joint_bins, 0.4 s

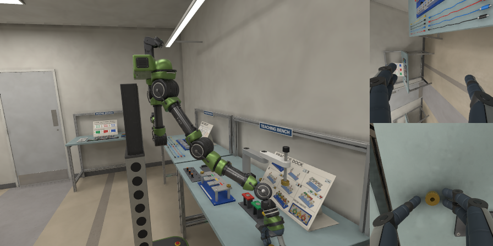R joints 48 29 38 -35 -41 -121, 432 -665 838, -1 4 -100, -9 100 4, 41, tips 0 -29 145, 12 29 147, -12 29 147. L joints 88 -12 135 0 -108 0, 94 630 1134, 3 82 -58, -2 -58 -82, 126, tips 0 75 145, 12 -74 147, -12 -74 147. Torso joints 801. Base. Camera -92 -1285 1522, 25 96 -16, 96 -26 -6

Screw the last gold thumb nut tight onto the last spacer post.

128 128 128 128 128 129 61 128 134 128 128 121 128 128 121 128 128 128 128 128 128 128 255 128 128 128 128 128 128 128 128 128 128 128 128 128
